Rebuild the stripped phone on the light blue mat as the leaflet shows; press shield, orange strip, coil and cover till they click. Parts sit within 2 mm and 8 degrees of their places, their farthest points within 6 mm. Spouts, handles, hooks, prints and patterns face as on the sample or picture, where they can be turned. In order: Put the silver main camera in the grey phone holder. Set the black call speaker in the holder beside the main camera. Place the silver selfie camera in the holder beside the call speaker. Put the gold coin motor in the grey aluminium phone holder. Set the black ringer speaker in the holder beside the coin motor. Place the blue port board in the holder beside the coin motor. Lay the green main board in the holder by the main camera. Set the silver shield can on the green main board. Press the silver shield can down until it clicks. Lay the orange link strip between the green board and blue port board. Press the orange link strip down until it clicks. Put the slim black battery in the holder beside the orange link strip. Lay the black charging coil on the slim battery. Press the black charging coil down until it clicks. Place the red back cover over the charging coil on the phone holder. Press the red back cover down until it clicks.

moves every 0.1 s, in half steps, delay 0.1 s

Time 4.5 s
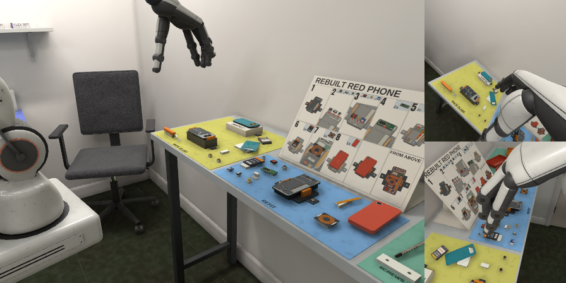C521 R473530494500600501572499569136t521485675i530648677m506649678r482650673l460647646e376477399

hold
R501504498
R501518498e500518500
R500534500e500536500
R500546500e500544500
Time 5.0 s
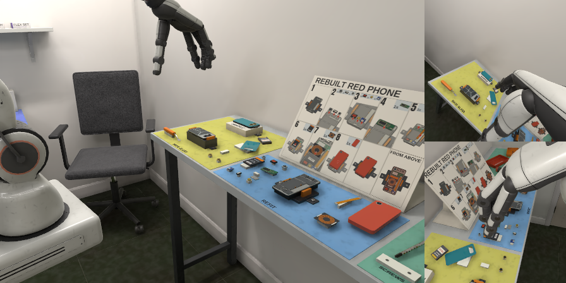C521 R473536494500600500572499569136t521485675i530648677m506649678r482650673l460647646e376480399

R500548500e498542499
R499548497e498542499
R499540497e498542499
R501538498e500542500
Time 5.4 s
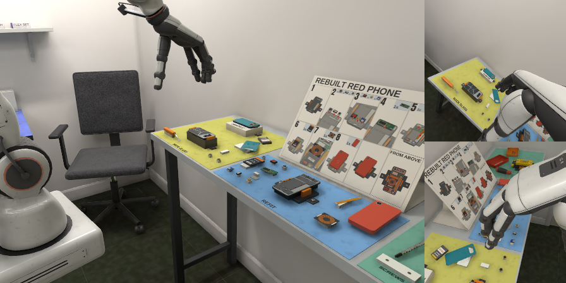C521 R473545494501600500572499569136t521485675i530648677m506649678r482650673l460647646e376490398

R500534500e502542501
R500520500e502532501
hold
R501496498
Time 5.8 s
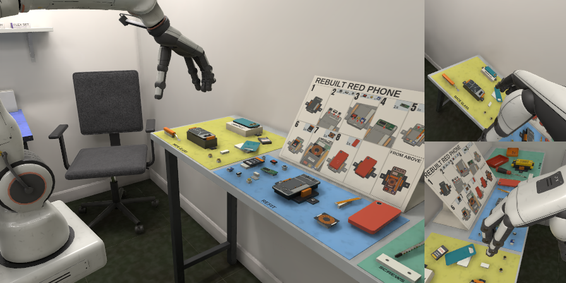C521 R473549494501600501572499569136t521485675i530648677m506649678r482650673l460647646e376496399

hold
hold
hold
Ri499500500m500497500
Ri497500500m500473498r500485502l500497502
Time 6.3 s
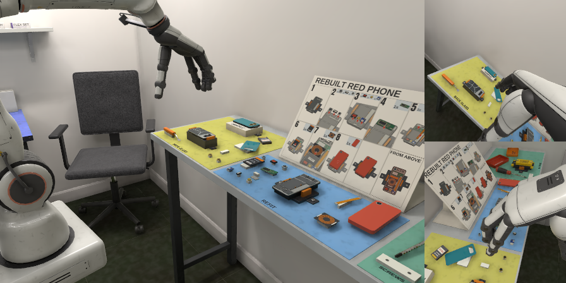C521 R473549494501600500572499569136t521485675i530648677m506649678r482650673l460647646e376496399

Ri494500500m501437479r501441491l502469509
Ri493500499m502423446r502416458l509424494
Rm503444439r503428424l511413455
Rm502476456r501467433l506445432
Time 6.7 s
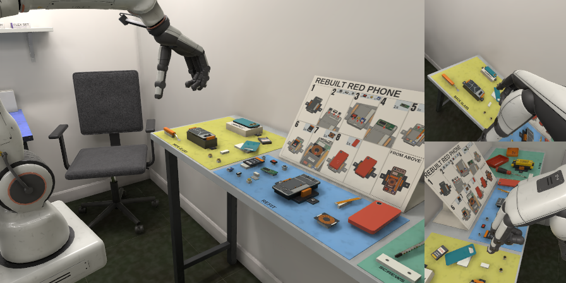C521 R473549494500600500572499569100t521484675i523644678m507567629r484563631l468571639e376496399

Rm501495483r501494464l502484451
Rm500498491l501501481
Ri499501500m500500493r501500497l501501494
R508504496t500506501i499496500l501501495
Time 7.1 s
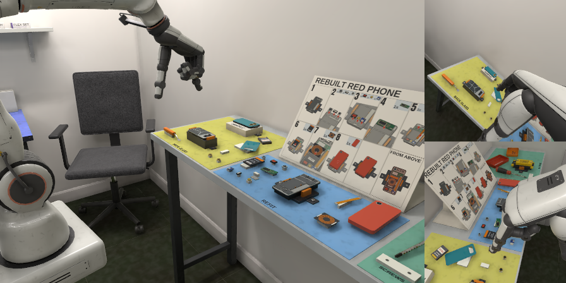C521 R473549494501600500572499569097t521484675i522643678m508562608r485557595l470554589e376496399

R522512492t500511501i500490500l500501496
R541524484t500513501i500488500
R563534477500502500500t500513500i500489500
R577540473500506500500t500512500i500488500
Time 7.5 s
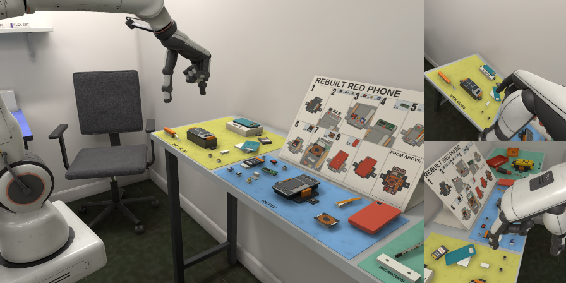C521 R481554491500600500572500569076t522499677i521630678m509562605r486557593l469555585e379495402

R581542472500508500500t500513500i500488500
R581544472501508498500t500513500i500489500
R582546470501506498500t500512500i500488495
R582544470501506498500t500510499i500488489
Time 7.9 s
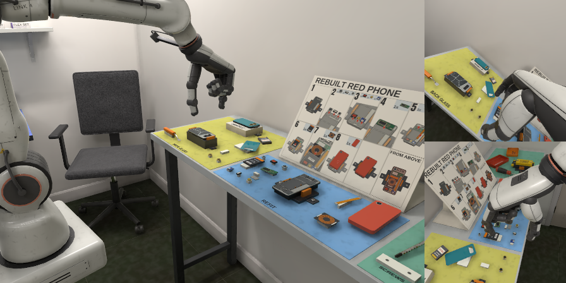C521 R499564485500600500575500566053t522514677i521615677m509562605r486557593l469555585e388494409

R582544470501508498500t500509494i501488482
R582544470501508498500t500510486i502489483
R582544470501508498500t500509485i502490490
R581544472499508497500t500503491i502490496
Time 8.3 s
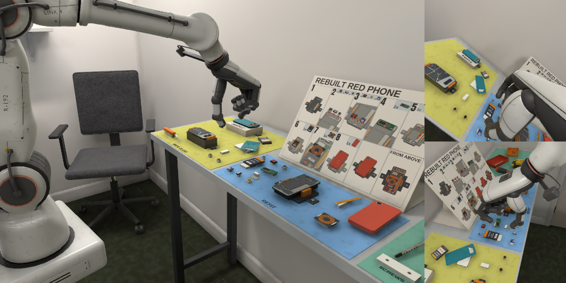C521 R517574479499600501579501562031t522528664i523599657m509562605r486557593l469555585e401495415

R581544472499508496500t501506490i501490499
R581544472501508496500t502510493i501488500
R582542470501508498500t502511494i500495500
R581542472499508497500t502508499i501495500
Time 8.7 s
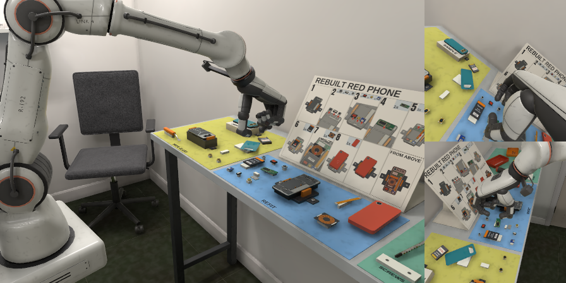C521 R535583473499600500582501557016t524537655i525587657m509562605r486557593l469555585e415499418

R581544472499508497500t501506500i501497500
R571548475501508498500t500509500
R558556479501508496500t500499500i500499500
R535552489t500500499i500496499m500500499r500500499l501500498
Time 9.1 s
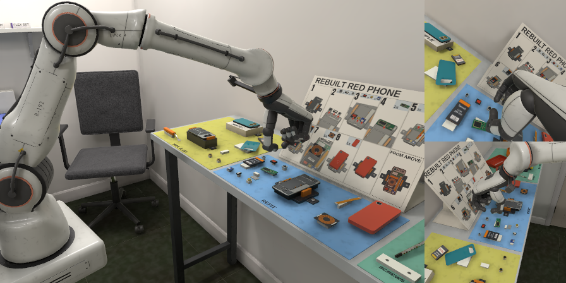C521 R552596467499600500585501552008t524544655i526585657m509562605r486557593l469555585e429505420

R514538496499504496500t500501500i500499500m500500501r500500501l501500500
R500524500t500506500m500500501r500500501
R496514501t500506500m500500501
R497508501t500501499i500498499r500501500l500500499
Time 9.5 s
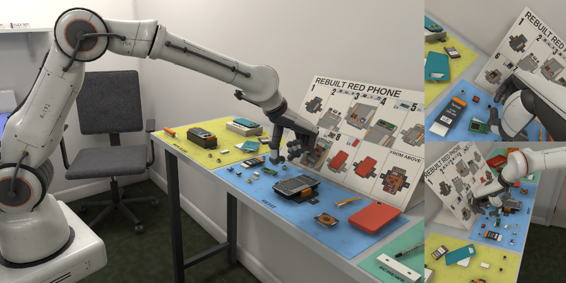C521 R553602467500600500586500551004t524548655i526584657m509562606r486557594l470555585e432507421

Rt500502499i500496498m500500497r500501497l500500497
R498498499t500499500i500499499m500501500r500501500l500500499
Rt500502499i500498499m500500499r500500499l500500499
Rt500501501i500502501m500500502r500500502l500500502
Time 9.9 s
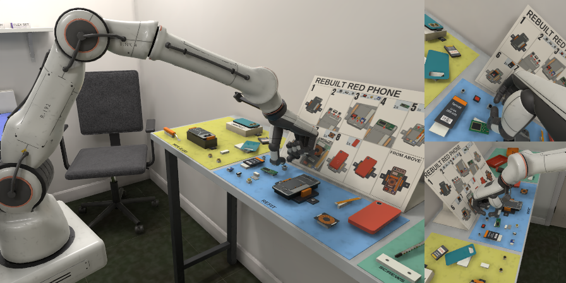C521 R553602467500600500586500551001t524549654i526582656m509562604r486557593l469555584e432507421

hold
Rl501500501
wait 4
R496496499
hold
R496496499
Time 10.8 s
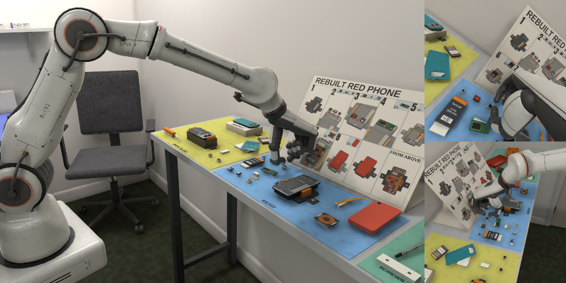C521 R553602467500600500586500551002t525550655i526583657m509562606r486558594l470555585e432507421

hold
hold
R497510503500502500500
R494520504500504500500
R494520506500504500500
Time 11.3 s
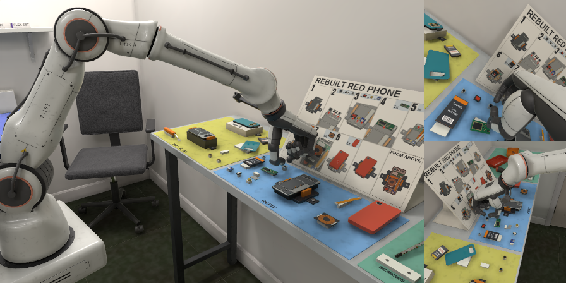C521 R552604468500600500587500550002t525550655i526583657m509562606r486558594l470555585e432507421

R494510504
R497502503
hold
R498498499
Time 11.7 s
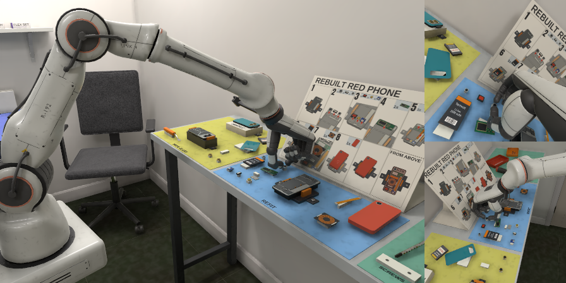C521 R552606469500600500587500549002t525550655i526583657m509562606r486558594l470555585e432507422

Rt500503500i500497500
Rt500505500i500495500
Rt500505500
Rt500504500i500495500
Rt500501498i500498498m500500499r500500499l500500499
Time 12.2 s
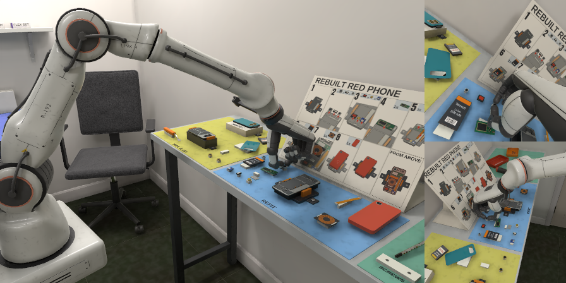C521 R552606469500600500587500549000t524553656i526581658m509561605r486558594l470555585e432507422

Rt500502498i500497498m500500496r500500496l500500496
Ri501497497m500499495l501500496
Rt501505498i501496498m500500495r500500496l501501496
Rm500500495r500500496l501501496
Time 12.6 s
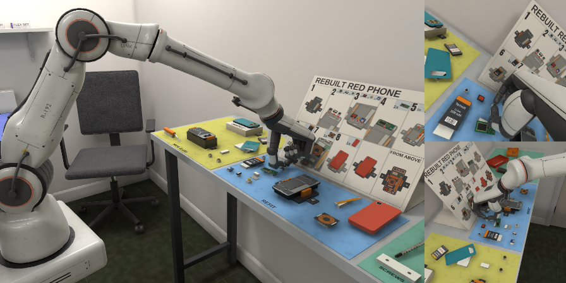C521 R552606469500600500587500549000t524552655i526580657m509561601r486557590l470556581e432507422

hold
Rm500500496r500501496l500501497
R498496499
R498490499m500501497r499501497
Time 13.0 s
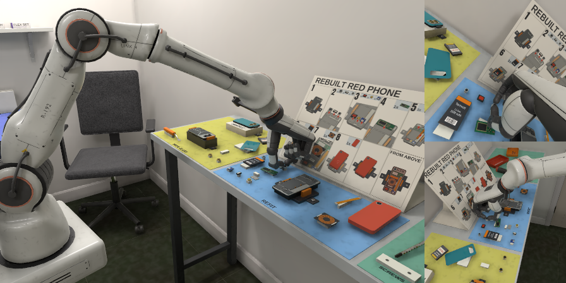C521 R552606469500600500587500549000t524552655i526580657m509561596r486558585l470557577e432507422

R499480497
R501464492
R506454483
R516460451
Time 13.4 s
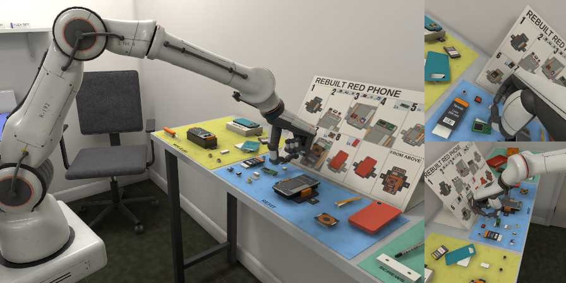C521 R552599467500600500587500549000t524552655i526580657m509562594r486558584l469557576e430506421

R529476419
R533492408
R530502417
R519508443
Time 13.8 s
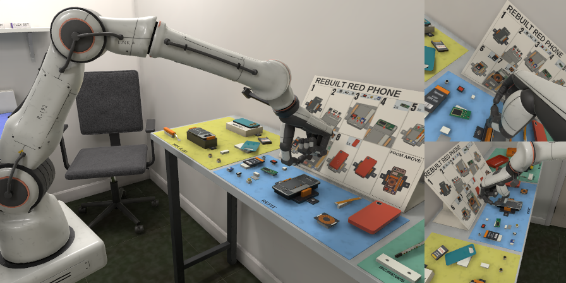C521 R560597448500600500587500549000t524552655i526580657m509562594r486558584l469557576e434507415

R508512469
R502512488
R499510497
hold
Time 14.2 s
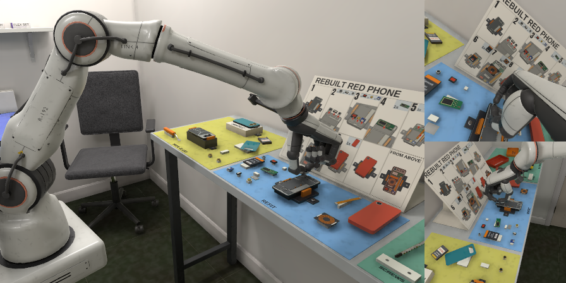C521 R561600445500600500587500549000t524552655i526580657m509562594r486558584l469557576e435508414

hold
hold
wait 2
R497504501
R496508501
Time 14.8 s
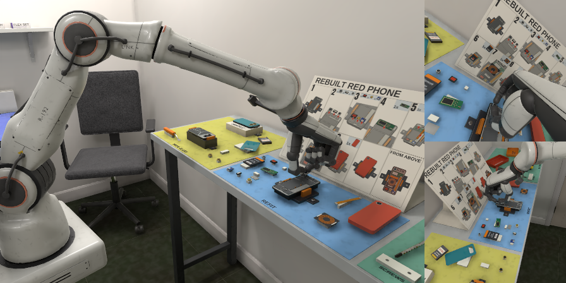C521 R561600445500600500587500549000t524552655i526580657m509562594r486558584l469557576e435508414

hold
R498500499
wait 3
Rt500502499i500498499
Rt500499500i500499500
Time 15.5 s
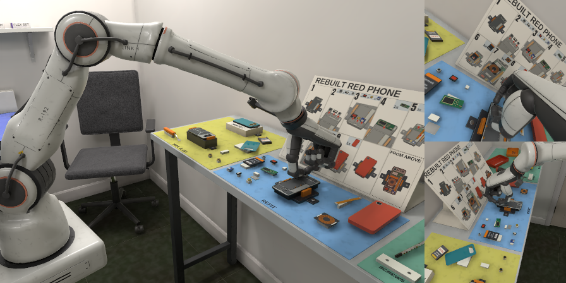C521 R560601446500600500587500549000t524552655i526580657m509562594r486558584l469557576e436508414

Ri500501500
Rt500498500i500502500
Rt500498500i500503500
Rm500500503r500500503l500499502
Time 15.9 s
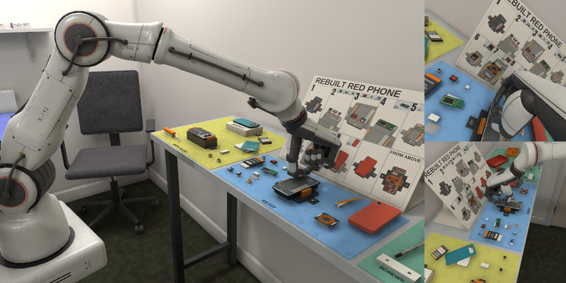C521 R560601446500600500587500549000t524550655i526581657m509562594r486558584l469557576e436508414

Rm500499508r500498504l500498506
Ri499501500m500500508r501497505
Rm500500507r500498504l501499505
Rr500500503
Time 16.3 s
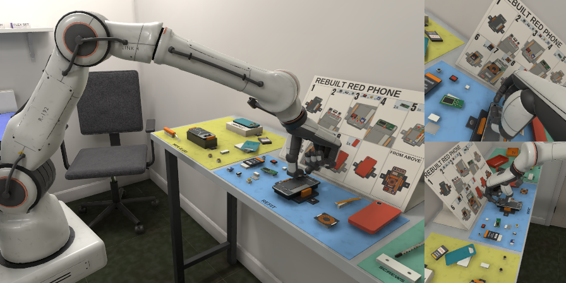C521 R560601446500600500587500549002t524549655i526584657m509562601r486556589l469555582e436508414

Rm500500503l501500502
Rr500501502
Rr500501502
R498496499r500501502
R498492499
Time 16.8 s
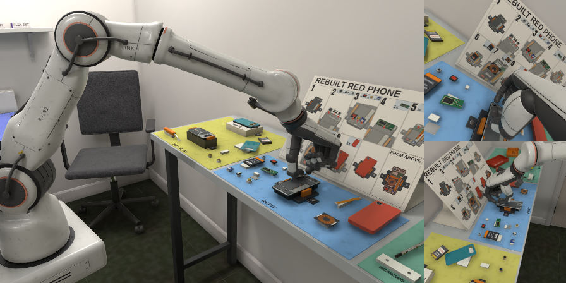C521 R560601446500600500587500549003t524549655i525584657m509562605r486557593l470555584e436508414

R498488499500496500500t500502499i500498499
R498486499500488500500t501504498i501496498m499500498r500500499l500500499
R494486500500480500500t500501499i500499499m499500501r500500501l501500500
R487484502502470501500t500502499i500498499m500500499r500500499l500500499
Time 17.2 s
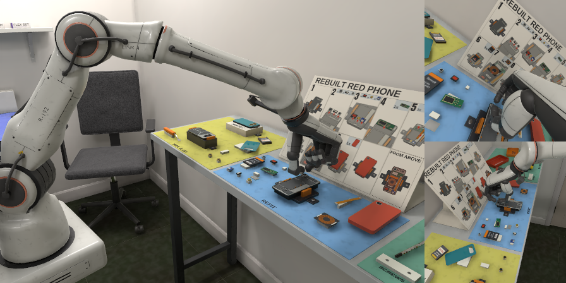C521 R560599446500600499583500556000t525552654i526582656m509562604r486557593l470555584e436509414

R478484508502464501500t500503499i500496499m500500496r500500496l501501496
R466488512502464501500t501505498i501495498
R454492516502464501500m500500495r500500496l501501496
R446494516500462500500t499497502i499503502m500500503r500500503l500500503
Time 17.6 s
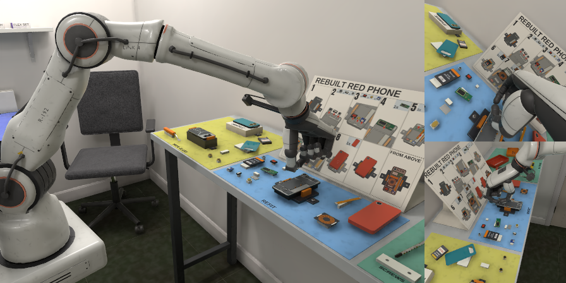C521 R552597449501600500562500579000t525556652i527578654m509562599r486557589l470556580e436508413

R444496517499462502500m500500503r500500503l500499502
R443498519501464503500t499496502m500501505l500500502
R442498521501464503500m500500503r500500502l500500502
R441498520501462503500m500500503
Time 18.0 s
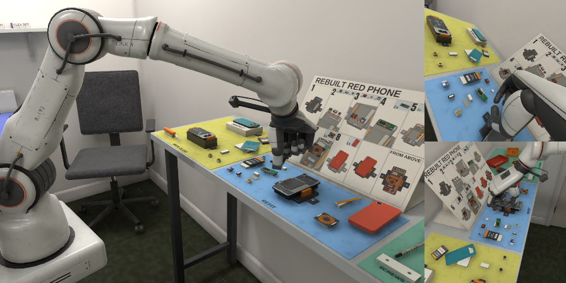C521 R542596452501600500541500591000t524552654i526582657m509562604r486557592l470556583e433507413

R441498520501462503500
R441498518501462504500
R443498519501464504500
R443498519499464502500
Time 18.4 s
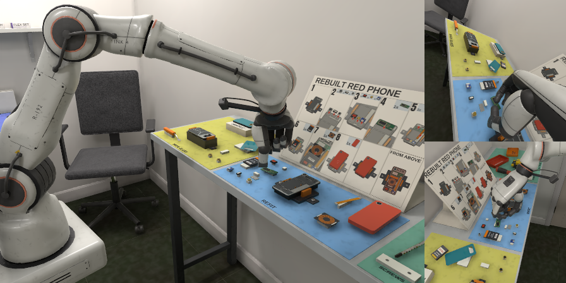C521 R530596457501600500514500599000t524551654i525582657m509561605r486557593l470556584e431505413

R446500518499462502500
R453502516501462504500
R462506513501462504500
R472508508499464502500
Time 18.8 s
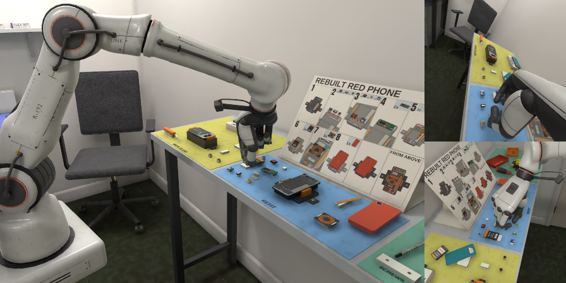C521 R519597460501600500482500598000t524551654i525582657m509561605r486557593l470556584e431506415

R482512504499464502500
R491512501499462504500
R496512501499468504500
R498508499499478502500
